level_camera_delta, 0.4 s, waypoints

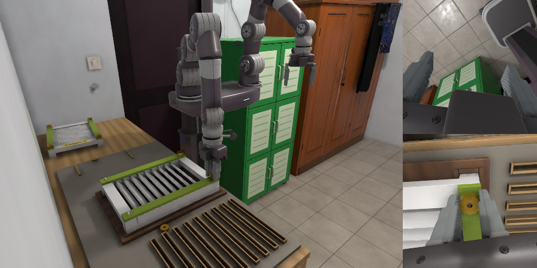R 30 493 774, 0 100 0, 68 0 -73, 26. L 425 238 1108, 0 100 0, -99 0 17, 94. Base. Camera 592, -1 39 92, 100 2 0

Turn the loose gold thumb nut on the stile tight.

R501500501500610500474 L500500499500500500500 B501500500
